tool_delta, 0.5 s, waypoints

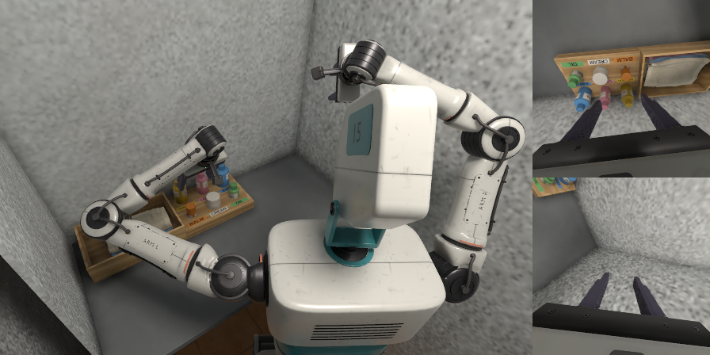R 207 369 822, 0 58 82, -1 -82 58, 57. L -201 665 731, -31 87 38, -78 0 -63, 91. Base. Camera 1666, 3 66 75, 100 -4 0

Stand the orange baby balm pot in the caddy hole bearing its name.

R500500500 L478488476503501506507 B500500500
